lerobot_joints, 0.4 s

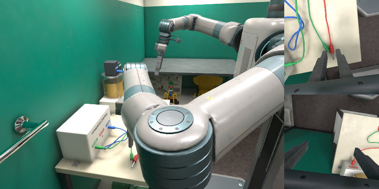R joints 107 58 -101 128 -90 83 -113, 514 -282 183, 17 1 -99, -5 100 0, 128. L joints 78 52 -83 123 79 -98 158, 503 283 69, 0 12 -99, -100 3 0, 25. Torso joints 714. Camera 350 751 490, 23 -88 -41, -97 -24 -3
{"right_j1.pos": 107.1, "right_j2.pos": 58.1, "right_j3.pos": -100.7, "right_j4.pos": 128.0, "right_j5.pos": -89.8, "right_j6.pos": 83.5, "right_j7.pos": -113.2, "right_grip.pos": 100, "left_j1.pos": 77.8, "left_j2.pos": 52.0, "left_j3.pos": -83.2, "left_j4.pos": 122.8, "left_j5.pos": 79.4, "left_j6.pos": -98.2, "left_j7.pos": 158.0, "left_grip.pos": 19, "t1.pos": 714.0}

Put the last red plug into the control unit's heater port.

{"right_j1.pos": 107.1, "right_j2.pos": 58.1, "right_j3.pos": -100.7, "right_j4.pos": 128.0, "right_j5.pos": -89.8, "right_j6.pos": 83.5, "right_j7.pos": -113.2, "right_grip.pos": 100, "left_j1.pos": 74.9, "left_j2.pos": 48.0, "left_j3.pos": -84.7, "left_j4.pos": 122.1, "left_j5.pos": 76.0, "left_j6.pos": -97.0, "left_j7.pos": 161.5, "left_grip.pos": 16, "t1.pos": 714.0}
